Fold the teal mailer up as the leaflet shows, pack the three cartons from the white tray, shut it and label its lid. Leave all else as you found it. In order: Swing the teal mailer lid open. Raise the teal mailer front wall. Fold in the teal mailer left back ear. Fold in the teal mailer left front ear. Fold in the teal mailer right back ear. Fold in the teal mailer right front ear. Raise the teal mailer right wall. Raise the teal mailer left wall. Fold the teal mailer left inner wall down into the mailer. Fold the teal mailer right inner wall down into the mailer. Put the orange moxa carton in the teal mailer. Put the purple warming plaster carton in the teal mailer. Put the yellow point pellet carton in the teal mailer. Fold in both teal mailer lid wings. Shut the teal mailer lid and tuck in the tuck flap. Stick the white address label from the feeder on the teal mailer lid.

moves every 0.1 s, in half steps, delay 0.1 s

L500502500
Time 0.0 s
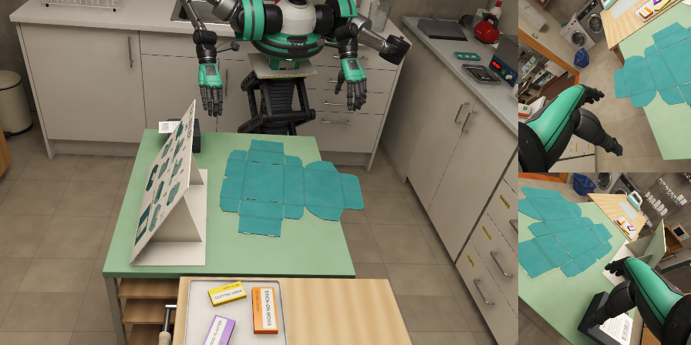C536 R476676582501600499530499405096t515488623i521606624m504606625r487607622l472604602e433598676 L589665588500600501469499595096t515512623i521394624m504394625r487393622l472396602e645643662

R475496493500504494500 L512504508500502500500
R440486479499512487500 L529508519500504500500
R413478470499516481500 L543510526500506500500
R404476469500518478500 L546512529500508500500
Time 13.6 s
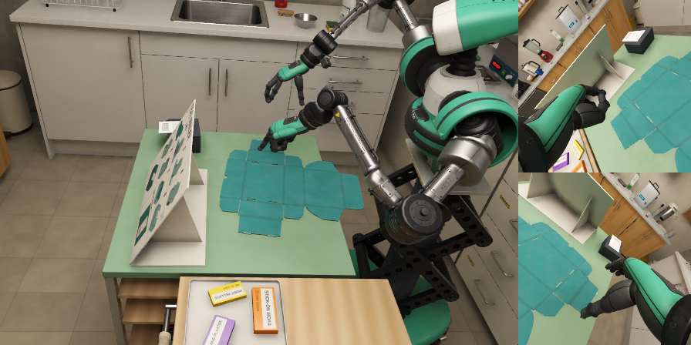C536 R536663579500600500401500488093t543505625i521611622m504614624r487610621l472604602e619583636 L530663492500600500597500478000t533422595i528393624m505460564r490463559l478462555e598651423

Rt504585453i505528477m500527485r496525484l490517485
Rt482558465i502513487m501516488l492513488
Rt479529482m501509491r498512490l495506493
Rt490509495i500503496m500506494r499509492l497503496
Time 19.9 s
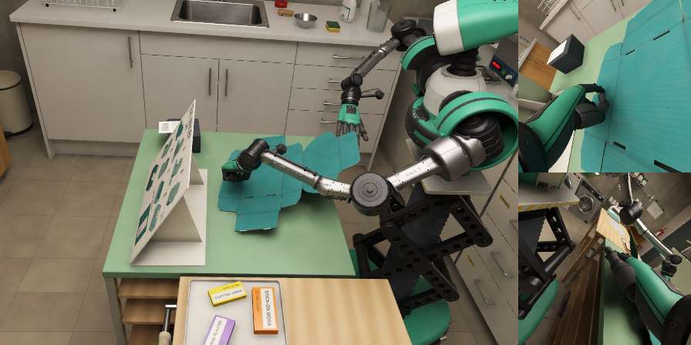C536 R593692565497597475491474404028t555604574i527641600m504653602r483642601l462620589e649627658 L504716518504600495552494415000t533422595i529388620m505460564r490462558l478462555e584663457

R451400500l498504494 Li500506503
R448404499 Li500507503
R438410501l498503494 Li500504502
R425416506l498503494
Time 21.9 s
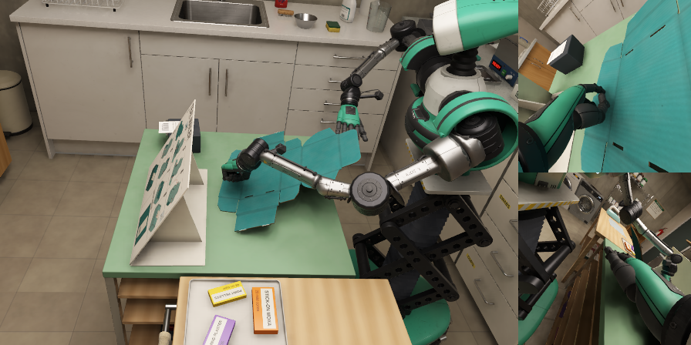C536 R595696565498597474491474404028t555604574i527641600m504653602r483642601l460625582e649627658 L504716519504600495552494415000t533422595i529390621m505460564r490462558l478462555e584663457

R533568491490502502500l500498503 L490436465515530505500i500501500
R523574493490502502500 L500450452517532504500i500494498
R515578494489500500500 L516482438519532503500i500492497
R511578496489500500500 L525506423519532505500
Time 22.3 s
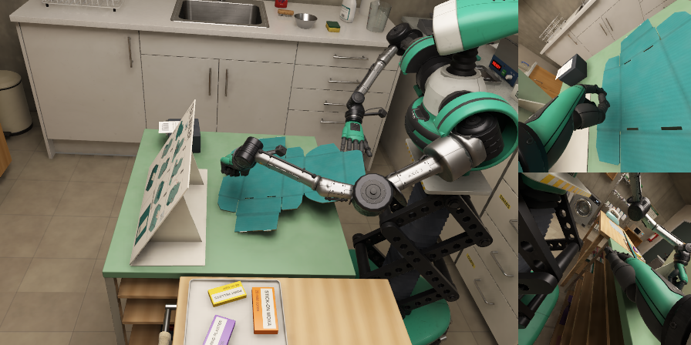C536 R602713563496594467490467406028t555604574i527641600m504653602r483642601l460622585e648631657 L503705511500600505532505405000t533422595i529394623m505460564r490462558l478462555e584661453

R509578496490502502500 L531522415519532505500
R507578495490502502500 L532522414519532503500e521506461
R505580496490500502500 L533522416519530503500e516500470
R503574497490500502500 L532522423519528503500e513500478
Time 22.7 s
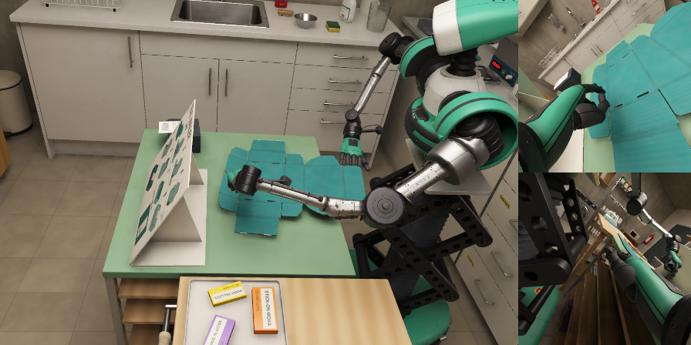C536 R603729561496591460490460409028t555604574i527641600m504653602r483642601l460622586e643640656 L510708494499598519510519402000t533422595i529390621m505460564r490462558l478462555e589663445

R504548499 L531532447512520502500
R502520499 L528542472
L525544486
R500500500 L522542489
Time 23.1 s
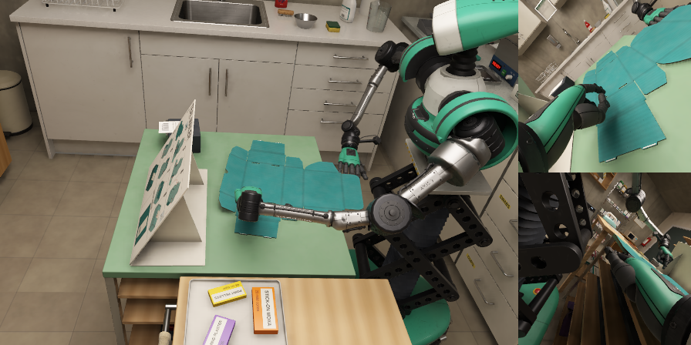C536 R604737561495590457490456411028t555604574i527641600m504653602r483642601l460622586e641647654 L515714485500597526499526403000t533422595i529390621m505460564r490462558l478462555e592664441

L515528494
L506512498
hold
hold
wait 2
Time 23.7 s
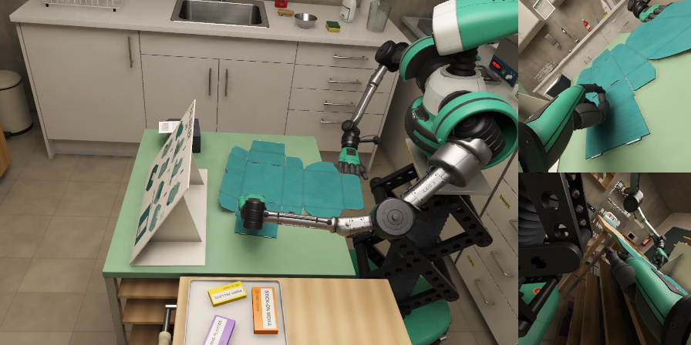C536 R604736561495590457490457411028t555604574i527641600m504653602r483642601l460622586e641647654 L518719484500597525499525403000t533422595i529390621m505460564r490462558l478462555e595667440

L500502500
L500504500
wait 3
R500512500 L499512498
R500524494498500501500 L497522497
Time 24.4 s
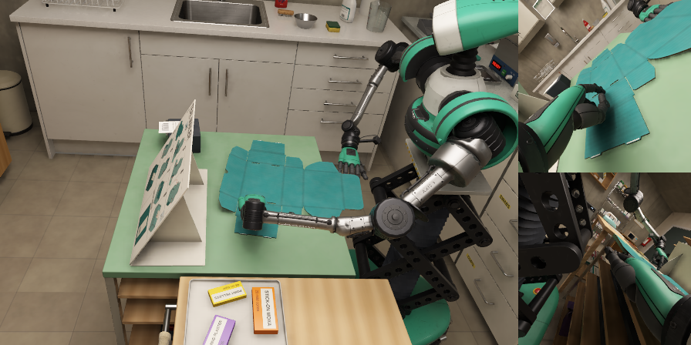C536 R604737561495590457490457411028t555604574i527641600m504653602r483642601l460622586e641647654 L518719484500597525499525403000t533422595i529390621m505460564r490462558l478462555e595667440

R497526465492500501500e500546483 L494528496
R493522434486500503500e502568473 L494526496
R492520415484502502500e507580463 L496522495
R490520411484502502500e510584455 L497518499i499503502
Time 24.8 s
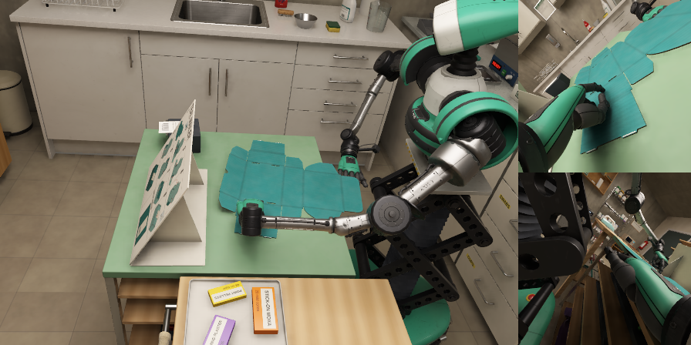C536 R603741554495588452490452413028t555604574i527641600m504653602r483642601l460622586e640656651 L517722483500596527499527404000t533422595i530386619m505460564r490462558l478462555e593667442

R489518412484500502500e518582448 Li498504502
R489518412484500502500e522582442 Li498506503
R489516414484502502500e520576436 Li498507503
R491510418484502502500e507562441 Li497508504
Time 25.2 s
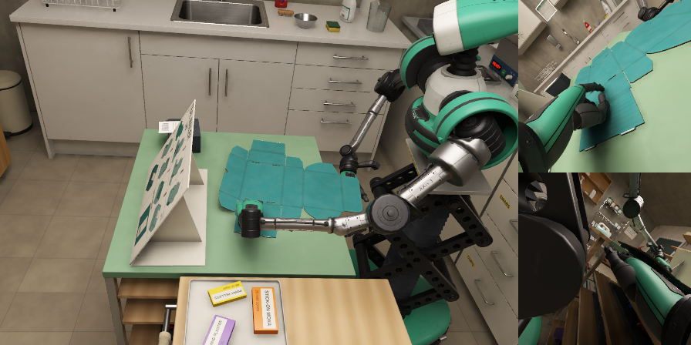C536 R601744533493580441491440420028t555604574i527641600m504653602r483642601l460622586e643673640 L517723483500596528499528404000t533422595i530383618m505460564r490462558l478462555e592666443

R484472439490494502500 Li497509504
R479432468498488501500 Li497511505
R475408493506492500500
R477402503510500498500 Li497512505
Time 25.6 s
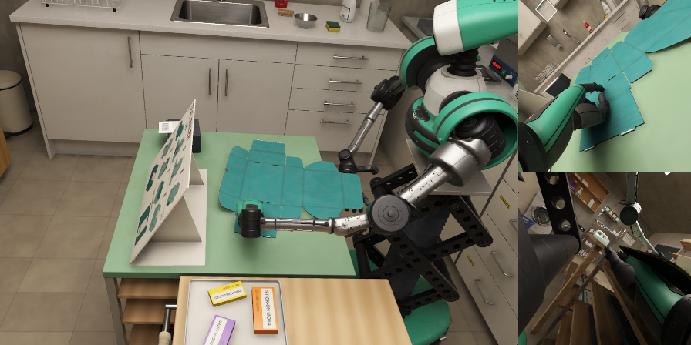C536 R598736522496577437495437423028t555604574i527641600m504653602r483642601l460622586e640679634 L517723483500596528499528404000t533422595i530384619m505460564r490462558l478462555e592667443

R473402507512508497500e437420547 Li497515505
R467408509513510499500l500501499e428410540 Li497516506
R467428509512510497500e431414527
R470448506510510498500e437424514 Li497516505
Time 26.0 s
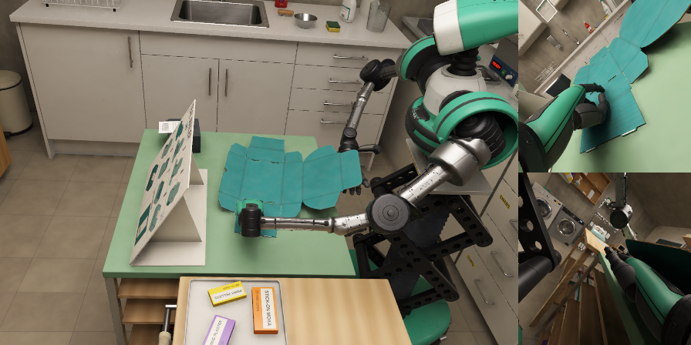C536 R594719524494582444491443418028t555604574i527641600m504653602r483642601l460622586e627663643 L517723484500596528499528404000t533422595i529386619m505460564r490462558l478462555e592666443

R471460503508510499500l500501499 Li497516506
R471462503508510499500 Li497517506
R467462503509512496500 Li497518506
R461464505511514496500 Li497519505
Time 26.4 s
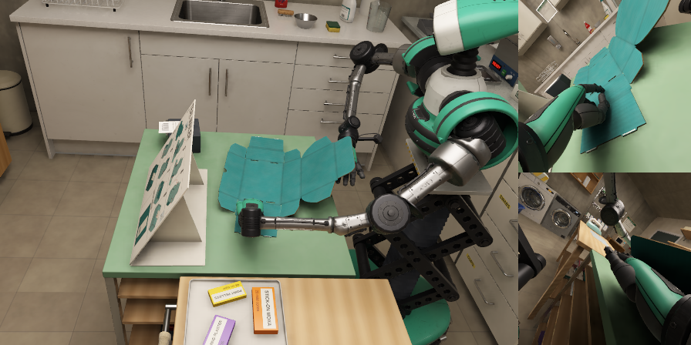C536 R588710525491586450485449415028t555604574i527641600m504653602r483642601l461623585e613647644 L517722484500596528499528404000t533422595i529386620m505460564r490462558l478462555e592667443

R455468507514514497500 Li497520505
R449468507516516496500l498501498
R438466505519522494500 Li498519505
R427470505520526492500l498500499
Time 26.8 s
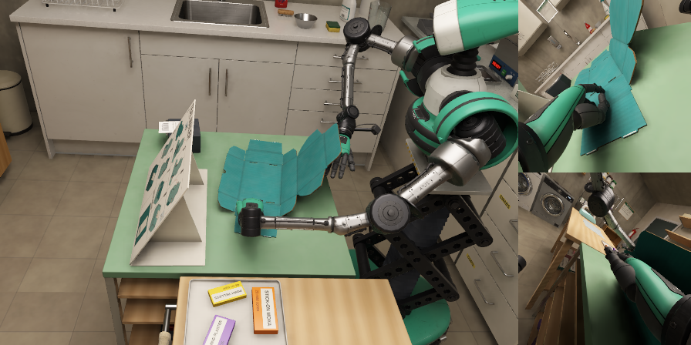C536 R579702527488591460473458413028t555604574i527641600m504653602r483642601l461623585e600624638 L517722484500596529499529404000t533422595i528389621m505460564r490462558l478462555e592666443

R422478503520526492500e467398433 Li498519505
R421488501520524490500l498500500e473416427 Le501502497
R421496501518522491500l497499500e475420415 Li498520505
R421506501518520491500
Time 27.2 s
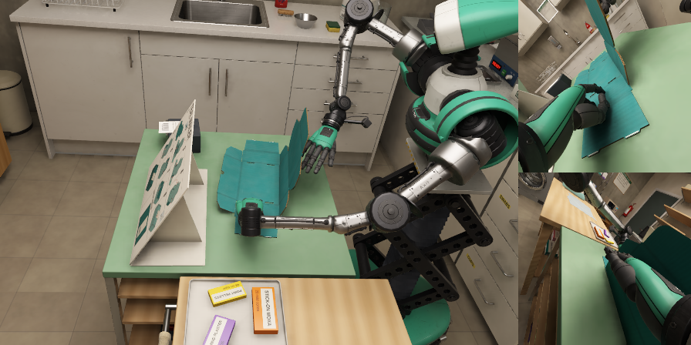C536 R563697529487596475455472415028t555604574i527642600m504653602r483642601l461624584e592603624 L517722484500596529499529404000t533422595i527390621m505460564r490462558l478462555e592666444

R416510501515514490500l497499501
R425518502513508489500l498499502
R443522503510504492500 Li499518505
R457522504509502494500l499499501 Li500518505
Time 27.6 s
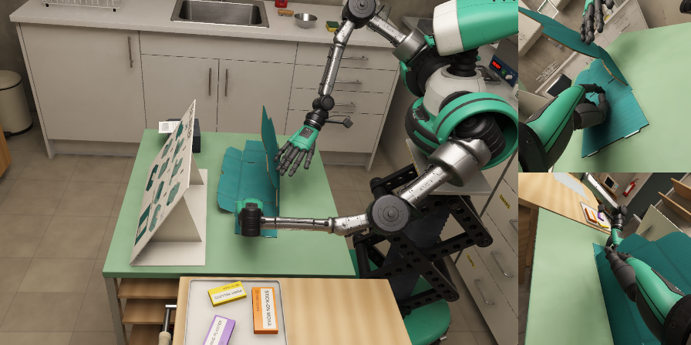C536 R548699529492599485446483417028t555604574i527642600m504653602r483642601l459623585e588596610 L517722484500596529499529404000t533422595i528390621m505460564r490462558l478462555e592667443

R463522504507500495500
R463522504507500495500
R460520503507500495500l500500501 L502522495493500499500
R469516504507500495500
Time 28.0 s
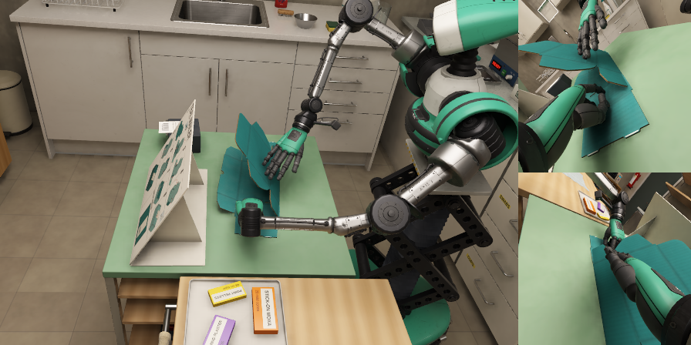C536 R542702530494599490446488417028t555604574i527642600m504653602r483642601l459623585e585598606 L516722484500596529499529404000t533422595i528390621m505460564r490462558l478462555e592667443

R483510500l501500500
Rr497503496l501501499 L503520497
Rl501501499
Rr497503495l501500500 Li500519505
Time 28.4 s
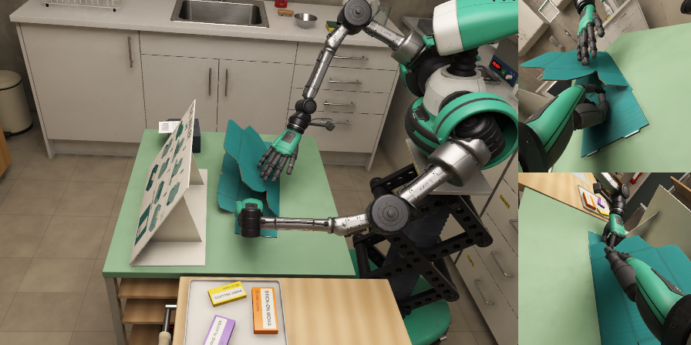C536 R538704531496600492446492416028t555604574i527642600m504653602r484643600l460624584e584599603 L516722484500596529500529404000t533422595i528390621m505460564r490462558l478462555e592667443

Rr497503495l500500499
Rr497503494l500500499
Rr497503494l500499500
Rr497503493l500499501
Rr497504492
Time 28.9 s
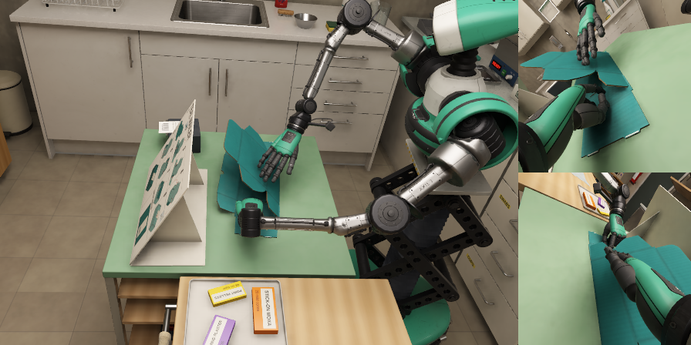C536 R538704531496600492446492416028t555604574i527642599m504653602r483643600l460623584e584599603 L516722484500596529500529404000t533422595i529390622m505460564r490462558l478462555e592667443

Rr497504492
Rr497505492 Li500518504
Rr499501498
Rr500499502
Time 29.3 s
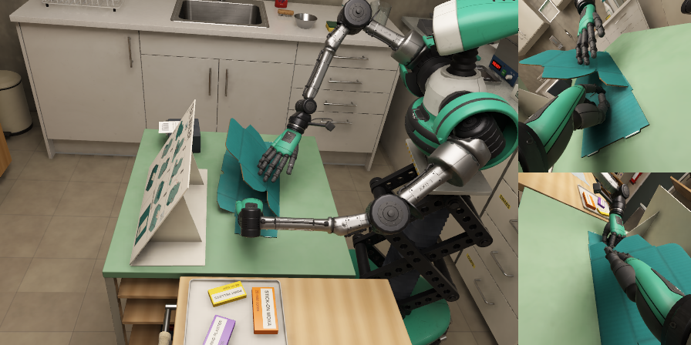C536 R538704531496600492446492416028t555604574i527642599m504653602r481648591l460623585e584599603 L516722484500596529500529404000t533422595i529391622m505460564r490462558l478462555e592667443

Rr502496507
Rr502496507 Li499517504
Rr502496506
Rr501497505
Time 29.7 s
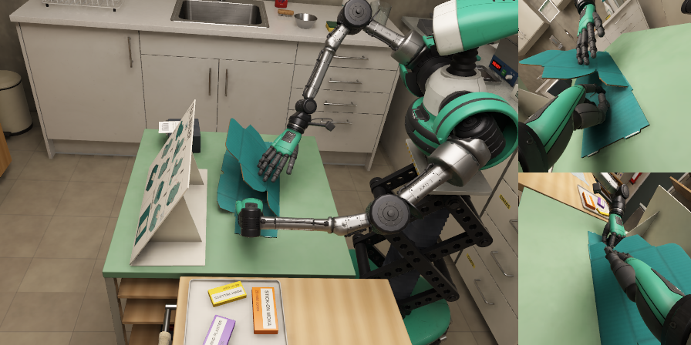C536 R538704531496600492446491416028t555604574i527642599m504653602r482647593l460623585e584599603 L516722484500596529500529404000t533422595i529391621m505460564r490462558l478462555e592667443

Rr500496505
Rr500497504
hold
Li500516505
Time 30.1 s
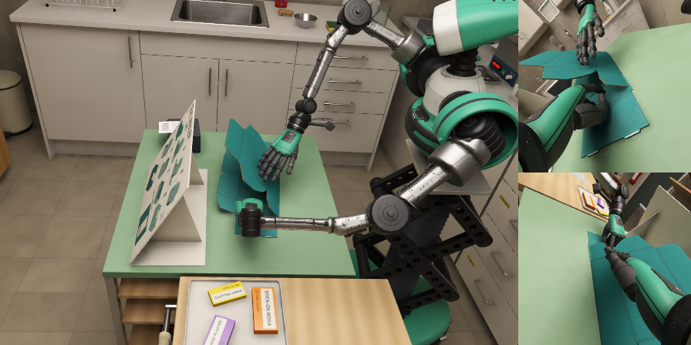C536 R538704531496600492446491416029t555604574i527642599m504653602r483645597l460623585e584599603 L516722484500596529500529404000t533422595i529391621m505460564r490462558l478462555e592667443

Rr499498503
hold
hold
Rr500495505
Rr500494505
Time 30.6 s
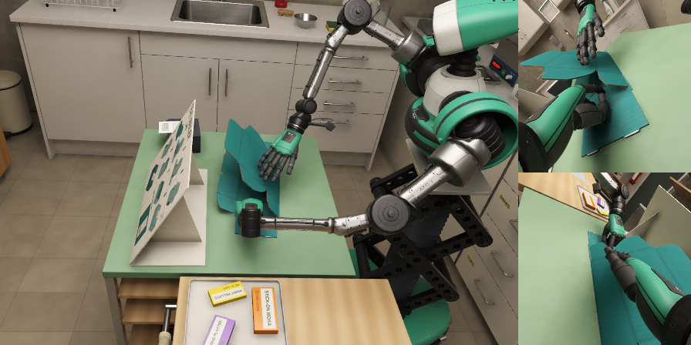C536 R538704531496600492446491416029t555604574i527642599m504653602r483645598l460623585e584599603 L516722484500596529500529404000t533422595i529390622m505460564r490462558l478462555e592667443

Rr499496504
Rr499500499 Li500516504
Rr499502497
Rr499502497
